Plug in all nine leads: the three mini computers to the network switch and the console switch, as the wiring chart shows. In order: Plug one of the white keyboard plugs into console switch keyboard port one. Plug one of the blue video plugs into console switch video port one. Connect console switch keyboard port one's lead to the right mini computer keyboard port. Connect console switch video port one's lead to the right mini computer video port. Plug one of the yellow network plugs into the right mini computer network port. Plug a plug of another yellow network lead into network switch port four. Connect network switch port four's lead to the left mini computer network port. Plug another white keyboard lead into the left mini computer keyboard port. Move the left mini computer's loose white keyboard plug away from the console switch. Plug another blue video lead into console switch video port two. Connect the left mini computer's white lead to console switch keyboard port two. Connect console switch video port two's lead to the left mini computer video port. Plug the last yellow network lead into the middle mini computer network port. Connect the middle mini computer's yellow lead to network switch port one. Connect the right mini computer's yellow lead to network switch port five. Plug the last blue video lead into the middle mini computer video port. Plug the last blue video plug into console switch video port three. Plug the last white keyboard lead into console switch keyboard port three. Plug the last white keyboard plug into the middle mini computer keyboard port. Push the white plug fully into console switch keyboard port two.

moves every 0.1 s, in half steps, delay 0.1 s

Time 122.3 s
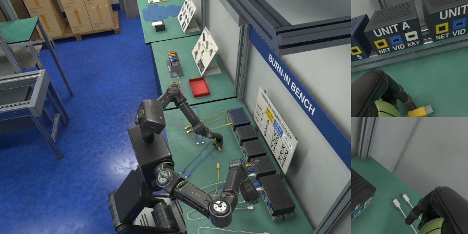C544 R570830425516598507537501407012t515528625i515566625m506543574r490541566l479540559e520770378 L541868542515593468409500458002t515467624i516443625m507456564r490459557l479460552e467790600

L500480500t501489497m500499498l500499499
L500468502r499499499
L498452502r499499499
L498432500e491454505
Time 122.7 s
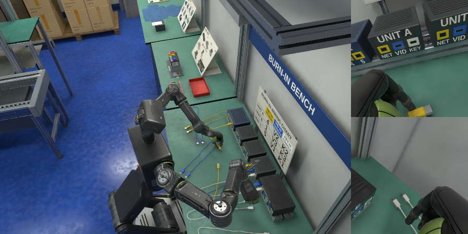C544 R570830425516598507537500407012t515528625i515566625m506543574r490541566l479540559e520770378 L542862542515593468409500458003t515467625i516443625m507455563r490458556l479459551e466786601

L498432500e491452503
L498450500l500499500e494464501
L498472500e496480501
L498488500e498492502
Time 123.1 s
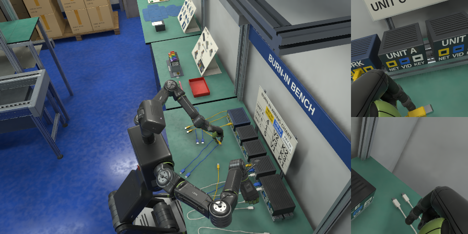C544 R570830425516598507537501407012t515528625i515566625m506543574r490541566l479540559e520770378 L542851542515593468409500459003t515467625i516443625m507455563r490457556l478458551e465778601

Le500498500
hold
hold
hold
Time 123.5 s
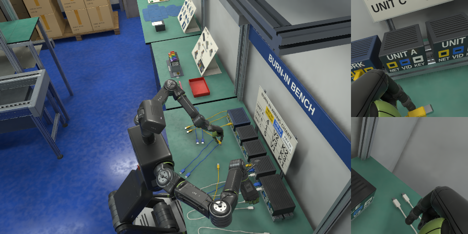C544 R570830425516598507537500407012t515528625i515566625m506543574r490541566l479540559e520770378 L542851542515593468409500459003t515467625i516443625m507455563r490457556l478458551e465778601

hold
L501496504500490500500t502488496i502511496
L505496509500478500500t502487496i502512496
L508496514500462500500
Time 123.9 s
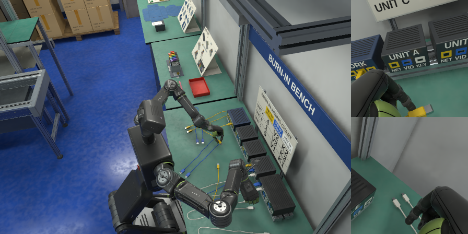C544 R570830425516598507537500407012t515528625i515566625m506543574r490541566l479540559e520770378 L542851543516593468411500454003t515466624i516443625m507455563r490457556l478458551e465778601

L511494518500446500500
L515494521500436498500t502486496i502514495
L514494523500432498500t502483494i503517493e552504460
L514494523500432500500t503480493i504519492
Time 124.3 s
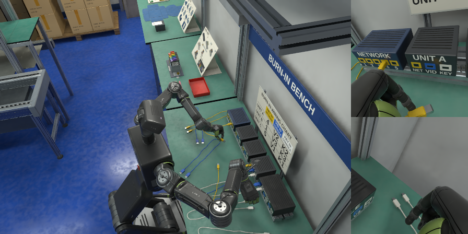C544 R570830425516598507537500407012t515528625i515566625m506543574r490541566l479540559e520770378 L546850548529593479443500418003t515466624i516443625m507455563r490457556l478458551e474780595

L517492521500432500500t503478492i504521491
L517494521500432500500t503475490i503524489
L517494521502432500500t504473489i502527487
L517496521502432500500t504477491i503523489
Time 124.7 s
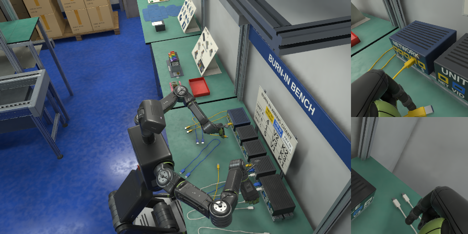C544 R570830425516598507537500407012t515528625i515566625m506543574r490541566l479540559e520770378 L550849552535593494484499401002t515466624i517443625m507455563r490457556l478458551e482781588

L519500518500438500500t504479492i503521491
L528510515500460500500t504482494i502517493
L532516514t504485495i501515494
L525516510500498500500t504487496i502513495r500499499
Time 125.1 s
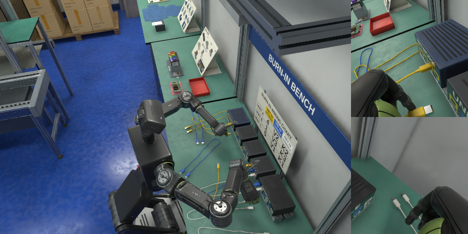C544 R570830425516598507537501407012t515528625i515566625m506543574r490541566l479540559e520770378 L556851556535594507521500402002t515466624i516443625m507455563r490457556l478458551e490785577

L515510507t503488496i502512495
L508504503
hold
hold
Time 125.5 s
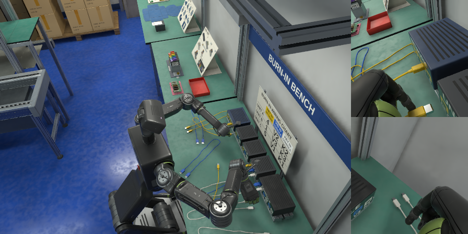C544 R570830425516598507537500407012t515528625i515566625m506543574r490541566l479540559e520770378 L559853558535594507521500402003t516466624i516443625m507455563r490457555l478458551e492787575

hold
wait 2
L504498501500498500500
L510498500
L514498500502496502500
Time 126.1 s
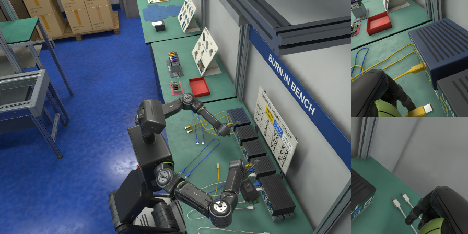C544 R570830425516598507537501407012t515528625i515566625m506543574r490541566l479540559e520770378 L560853558535594508522500402003t516466624i516443625m507455563r490457555l478458551e492787574

L516498501
L514498502
L508498501
L506498503500500500500
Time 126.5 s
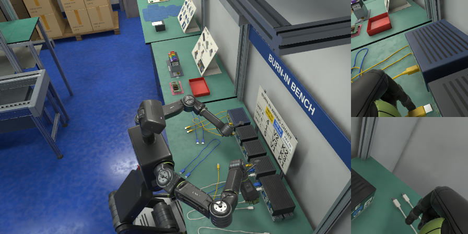C544 R570830425516598507537501407012t515528625i515566625m506543574r490541566l479540559e520770378 L563853558533594509524501403003t516466624i516443625m507455563r490457555l478458551e494788571

L506498503
L504498501
L502496500
hold
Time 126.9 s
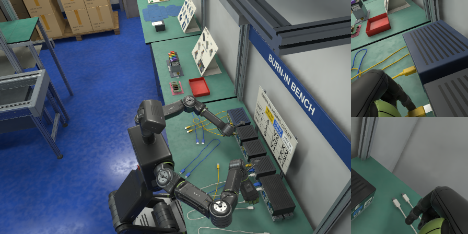C544 R570830425516598507537501407012t515528625i515566625m506543574r490541566l479540559e520770378 L565853558533594509524501403003t515466624i516442625m507455563r490457555l478458551e495788569

Lt503485495i503515494
L500498502t503482494i503518493
Lt504479493i504520492
Lt504474490i505526488
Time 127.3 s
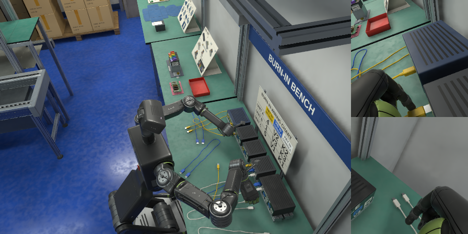C544 R570830425516598507537501407012t515528625i515566625m506543574r490541566l479540559e520770378 L565853558533594509524501403002t515466624i516443625m507455563r490457555l478458551e495788569

Lt505470487i504531484
L502498498i499533481
L504498499500498498500t507474489i504530485
L506498501500496498500t507478491i504525488
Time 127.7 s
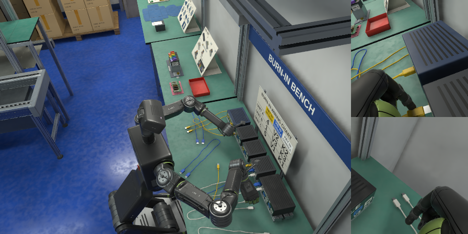C544 R570830425516598507537501407012t515528625i515566625m506543574r490541566l479540559e520770378 L565853558533594509524501403001t514464624i517442625m507455563r490457555l478458551e495788569

L508498501500494498500t508475489i505528486
L512498502500494498500t508472487i506530484
L512500502500494498500t508470486i506532483
L512498502501494496500
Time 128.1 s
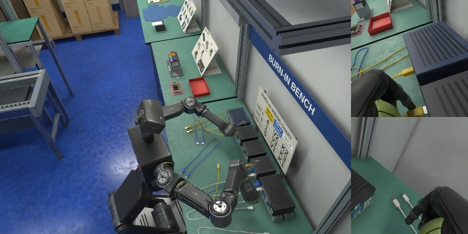C544 R570830425516598507537501407012t515528625i515566625m506543574r490541566l479540559e520770378 L567853558533594511528501404001t513464624i516442625m507455562r490457555l478458551e496789566

L512498502501494496500t510471487i507531484
L512500500501496496500
L512500500501496496500
L512500500501496496500
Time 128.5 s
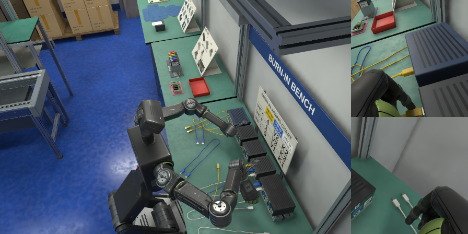C544 R570830425516598507537500407012t515528625i515566625m506543574r490541566l479540559e520770378 L568853558534593513532501405001t512464624i516442625m507455562r490457555l478458551e497790564

L508500501
L508498501
L508500501498500498500t512472487
L508500501
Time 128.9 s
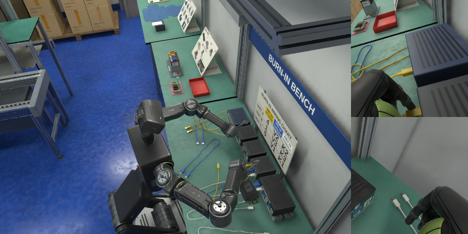C544 R570830425516598507537501407012t515528625i515566625m506543574r490541566l479540559e520770378 L569853558534593514534501406000t512464624i516442625m507455562r490457555l478458551e497790563

hold
hold
R494508511500502500500t500497500i500503500 L506498503500508500500t507485495i503517494
R488522522500504502500 L501498504500514502500t500501500i500501500
R479540539497508504500t500498500i500502500 L499498506498516502500t500502500i500498500
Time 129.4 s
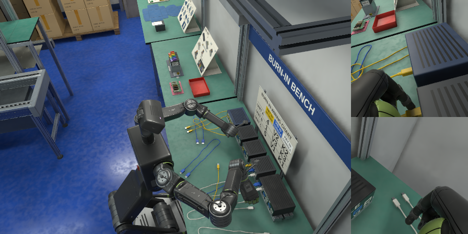C544 R569831426516598507536501407014t515527625i515567625m506543574r490541566l479540559e521770380 L568853558534593512530501405001t512464624i516441626m507455562r490457555l478458551e497789565

R468554553497512504500 L497500506497516504500t500504500i500496500
R461562560497514504500 L495500505499510504500t502506500i500495499m500500502r500501502l500501501
R461566558499516506500 L493496503500506500500t503507500m500503504r501504504l500500503
R472568542499514506500 L492488501m500501505r500501505l500501503
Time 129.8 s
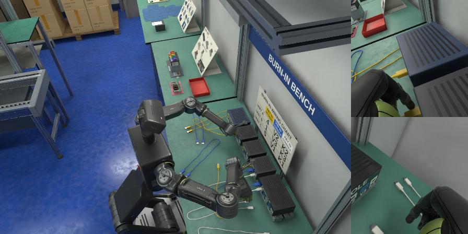C544 R563844437514599504527500404016t515525625i515568625m506544574r490541566l479540559e532773393 L569853559533594508522501402009t513469624i516436625m507455564r490457557l478459551e495788568

R484562522499510504500 L488476500500500500500t502502500m499501508r500501503l501502506
R491546506500508502500 L474458497500498502500r500500506
R496528501 L458444499499498504500m500500505l500500503
R498512502 L433446525499496504500t500499501m500500502r500500504l500500502
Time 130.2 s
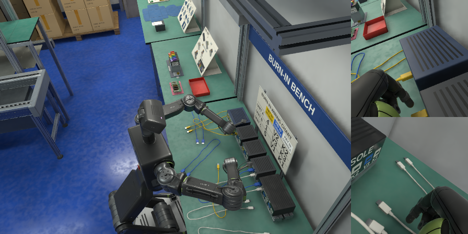C544 R560857441511599502519500402016t515525625i515568625m506544574r490541566l479540559e535778399 L565847558533594508521501402012t515473624i515434625m506457572r490460563l478461557e493783572

R498500502500500500500 L411458553497494506500m500500502r500500502
L402470574497492508500e436458578
L403478578497492508500l501500501e428458573
R498498500e501494504 L405480581497494508500e421468569
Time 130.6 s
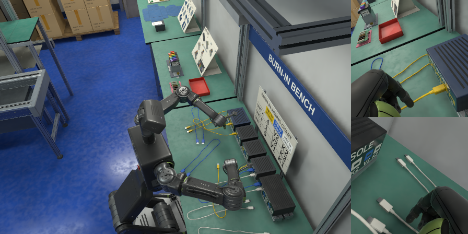C544 R560858442511599502519500402016t515525625i515568625m506544574r490541566l479540559e535779399 L549839568529595508525501403011t515472625i515434625m506457574r490460566l478461559e484777585

L405482581499494508500e415480566
L405482579499494508500e410490561
L403480580497492508500
L403480580497492508500
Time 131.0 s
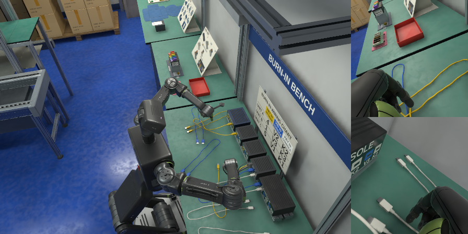C544 R560858442511599502519500402016t515525625i515568625m506544574r490541566l479540559e535778400 L529835585525597508529500404011t515472625i515434625m506457574r490460566l479461559e465772600

L405480579499494508500
L410482575499494508500
L416482571499494508500
L436486552499496506500
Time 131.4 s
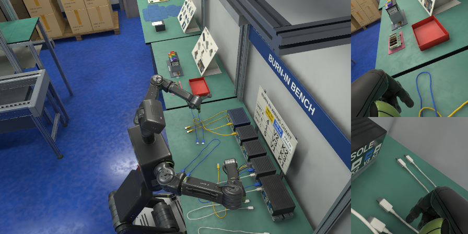C544 R560857442511599502519500402016t515525625i515568625m506544574r490541566l479540559e535778400 L506831605519598507534500406011t515472625i515434625m506457574r490460566l479461560e436773611

L460490532499496504500
L481494513
L493496503
hold
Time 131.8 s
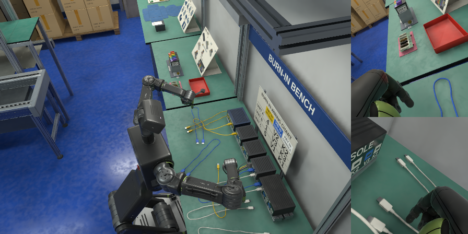C544 R560857442511599502519500402016t515525625i515568625m506544574r490541566l479540559e535778400 L498830611516598506536500407011t515472625i515434625m506457574r490460566l479461560e430775612

hold
hold
hold
L500498498
L501498496
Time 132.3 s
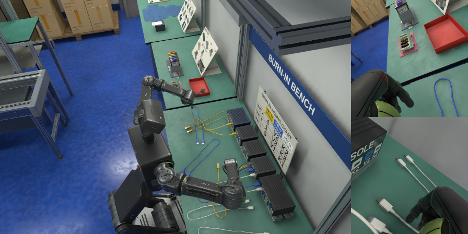C544 R560857442511599502519500402016t515525625i515568625m506544574r490541566l479540559e535778400 L498830611516598507536500407011t515472625i515434625m506457574r490460566l479461560e430775612

hold
hold
hold
R508500499500502500500t500499500i499501500
R518500501500504500500
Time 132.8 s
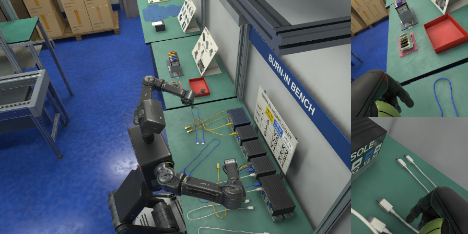C544 R560858442511599502519500402016t515525625i515568625m506544574r490541566l479540559e536778400 L499830611516598507536500407011t515472625i515434625m506457574r490460566l479461560e430774612

R534502504500504500500i500501500
R546506504500506500500
R544520502500506500500
R530532501500504500500
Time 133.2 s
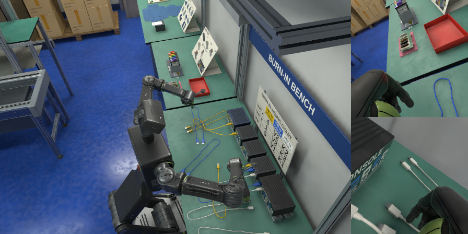C544 R567859443510599501516500401017t515525625i515569625m506544574r490541566l479540559e537779403 L499830611516598507536500407011t515472625i515434625m506457574r490460566l479461560e430774612

R508532499
R492524497500502498500
R485516495t501499500
R484510497
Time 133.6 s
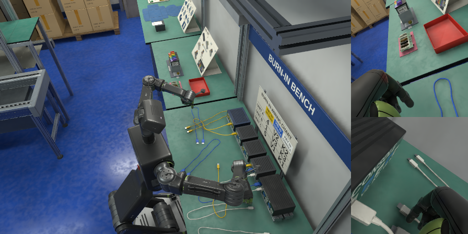C544 R570866443510599501513500401017t515525625i515569625m506544574r490541566l479540559e538783405 L499830611516598506536500407011t515472625i515434625m506457574r490460566l479461560e430774612

R488510498
R494512499
R498508500
R500504498
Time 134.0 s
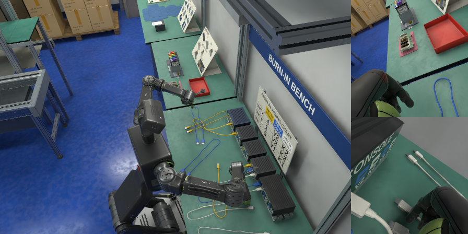C544 R568868443511599501513500401017t515524625i515569625m506544574r490541566l479540559e538784406 L499830611516598506536500407011t515472625i515434625m506457574r490460566l479461560e430774612

hold
hold
hold
R498502498t500506500i500495500
hold
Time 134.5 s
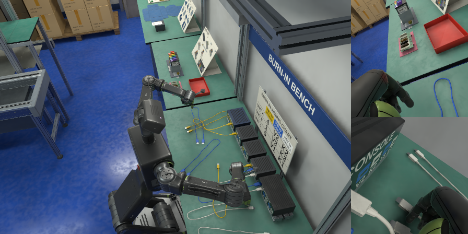C544 R569868442511599501513500401017t515524625i515568625m506544574r490541566l479540559e538784405 L499830611516598506536500407011t515472625i515434625m506457574r490460566l479461560e430774612

Ri500495500
R499504496t499507500i500495500
Ri500495500
Rt500507499i501495500
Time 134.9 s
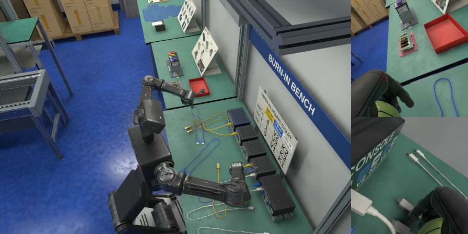C544 R569868443511599502513500401011t515527625i515563626m506544574r490541566l479540559e538784405 L498830611516598506536500407011t515472625i515434625m506457574r490460566l479461560e430774612

Rt500509499i501494500
Rt500509499i501495500
Rt500506499i500498500
Rt501510498i501493498r500500499
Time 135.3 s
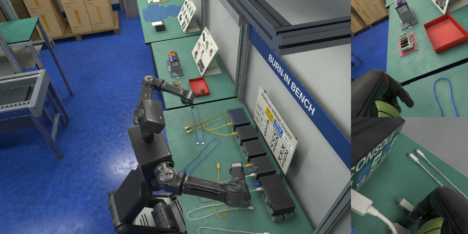C544 R569868443511599502513500401006t515530626i516558626m506544574r490541566l479540559e538784405 L498830611516598506536500407011t515472625i515434625m506457574r490460566l479461560e430774612

Rt501516495i502487495m500500497r500500497l500500498
Rt502520494i503483494
Rm500500497r500500497l501500497
Ri502484494m500500497r500500497
Rm500500497l501501498
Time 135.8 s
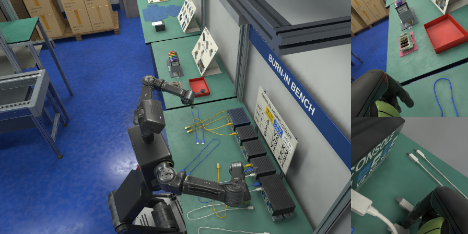C544 R569868443511599502513500401004t515531625i518556626m506544571r490540563l479540557e538784405 L499830611516598506536500407011t515472625i515434625m506457574r490460566l479461560e430774612

Rm500500497r500500497l500500498
hold
R499500496m500500497r500501497l500500498
R503496496
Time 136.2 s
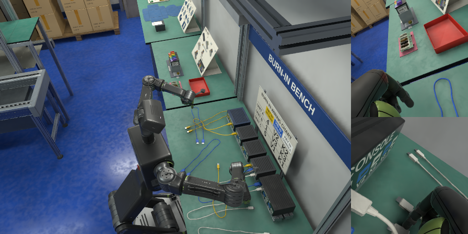C544 R569868443511599502513500401004t515531625i516556626m506544568r490540560l479540554e538784405 L499830611516598506536500407011t515472625i515434625m506457574r490460566l479461560e430774612

R509482495m500500497r500501497l500501498
R510468490500498500500
R484470453t502519494m500501498r500501498l500501498
R454482415500500502500
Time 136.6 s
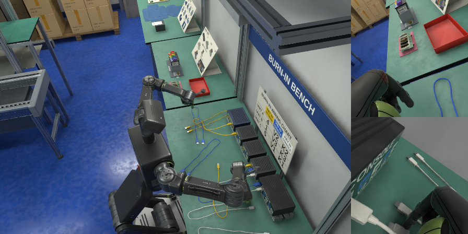C544 R570864441511599502514500401004t515531625i516556626m506544564r490541557l478541552e536782400 L499830611516599506536500407011t515472625i515434625m506457574r490460566l479461560e430774612

R447494409
R458504430e464500439
R478514462e482502473
R494520489e500506500
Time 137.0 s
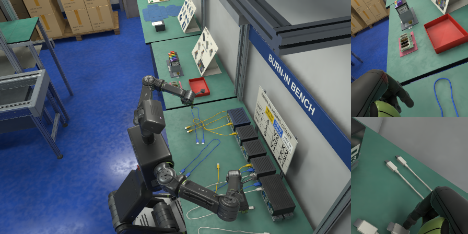C544 R560864423510599502514500401004t515531625i516557626m506545564r490542556l478541551e528781386 L498829610516598507536500407011t515472625i515434625m506457574r490460566l479461560e430775612

R498516500
R498510500
hold
hold
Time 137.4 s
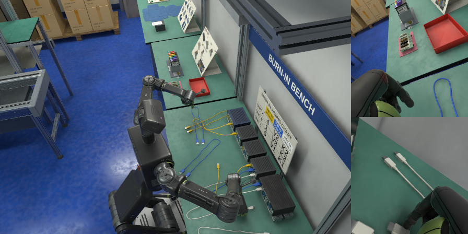C544 R560867423510600501514500401004t515531625i516557626m506545564r490542556l478541551e529782387 L499830611516599506536500407011t515472625i515434625m506457574r490460566l479461560e430774612

hold
hold
hold
Rt501511497i501490497r500501500
R500498500t500502500i500498500r500501500
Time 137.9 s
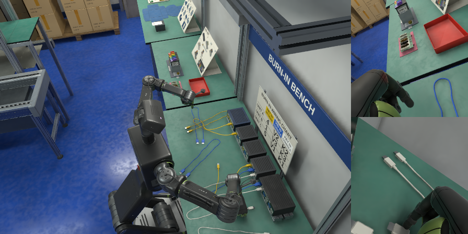C544 R560867423510600501514500401005t515531625i516557626m506545564r490542556l478541551e529782387 L499830611516598507536500407011t515472625i515434625m506457574r490460566l479461560e430774612

Rt500498500i500502500r500499500
Rt500496500i500503500r500499500
R498496500t500493499i500508499m500500502r500499501l500499501
R496492499t500491499i499512499m500499505r500498503l501498503
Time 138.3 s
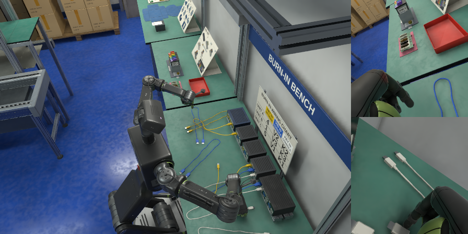C544 R560867423510600501514500401008t515529625i516559626m506545564r490542556l478541551e529782387 L499830611516598507536500407011t515472625i515434625m506457574r490460566l479461560e430774612

R496484499t500496499i499508499m500499504r500499506l501498505
R498478500t500501500m500498505
R496478499m500498504r500500503
R490476498i500499500m500499504r500500502l500500502
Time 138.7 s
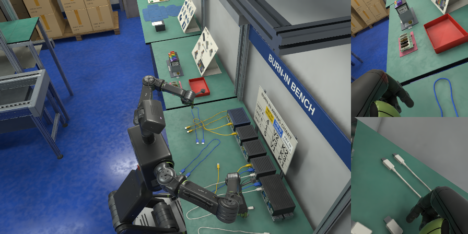C544 R560864423510599501514500401017t515524625i515569625m507543569r490540562l479539556e528781386 L499830611516598507536500407011t515472625i515434625m506457574r490460566l479461560e430774612

R478474496500494500500r500500502
R468472494500488500500m500501502r500500502l500500502
R470480495500490500500r500500502
R480488497500494498500m500501502r500500502l500500502
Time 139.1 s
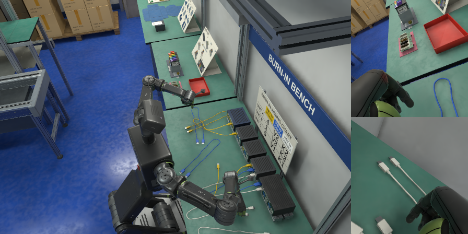C544 R556859423510600502518500402016t515525625i515569625m507542572r490540564l478539558e525780383 L499830611516598506536500407011t515472625i515434625m506457574r490460566l479461560e430774612

R490494498
hold
hold
hold
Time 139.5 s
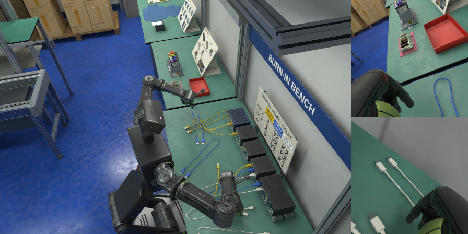C544 R554858422511599502521500402016t515525625i515568625m507543574r490540566l478539559e524779381 L499830611516598507536500407011t515472625i515434625m506457574r490460566l479461560e430774612

R504502501500508502500t500502499
R510506500499518504500t500501499i500499500
R522512502499532506500t500501500
R530518503501548508500
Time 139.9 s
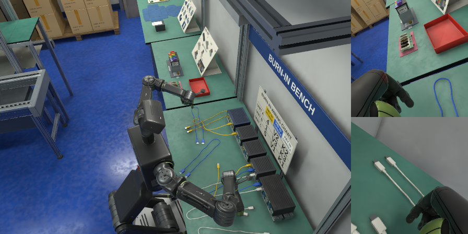C544 R555859422509600501514500401014t515526624i515568625m507543574r490540566l478539559e525780383 L499830610516598507536500407011t515472625i515434625m506457574r490460566l479461560e430774612

R532522504502554511500
R530522503502552511500
R520520501501532506500e519508532
R508516499
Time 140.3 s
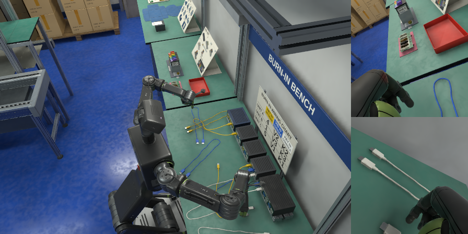C544 R561864423501600500477500403014t515526625i515568625m507543574r490540566l478539559e531783391 L499830611516599506536500407011t515472625i515434625m506457574r490460566l479461560e430774612

R500514498500502500500
R498514498
R498510500
R498506500
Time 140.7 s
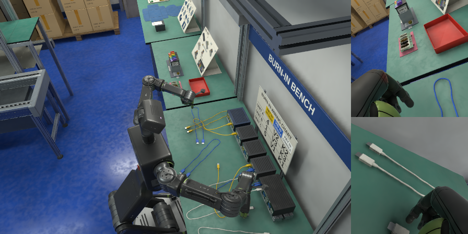C544 R563868423500600500471500404014t515526625i515568625m507543574r490540566l478539559e533784394 L499830611516598507536500407011t515472625i515434625m506457574r490460566l479461560e430774612

hold
R498500500
Rt500499500
hold
Rt500505500i500496500
R498500500499498496500
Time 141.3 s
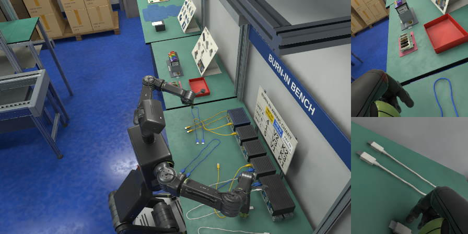C544 R563868424500600500472500404013t515527624i515567625m507543574r490540566l478539559e533784394 L499830611516598507536500407011t515472625i515434625m506457574r490460566l479461560e430774612

R496500501t500505500i500496500
R496500499498500498500t500506499i500495500
Rt499506499
Rt500505500i501495500
